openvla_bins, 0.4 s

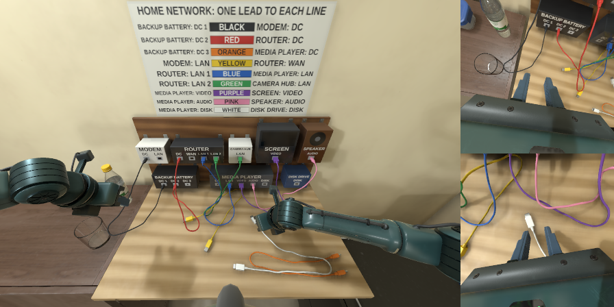R 123 251 598, -15 45 88, 95 -18 26, 30. L -318 138 456, 0 45 89, 100 -1 1, 30. Base. Head 0 34. Camera 589, 0 -83 -56

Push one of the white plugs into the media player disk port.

112 119 142 128 118 121 69 128 128 128 128 128 128 69 128 128 128 128 128
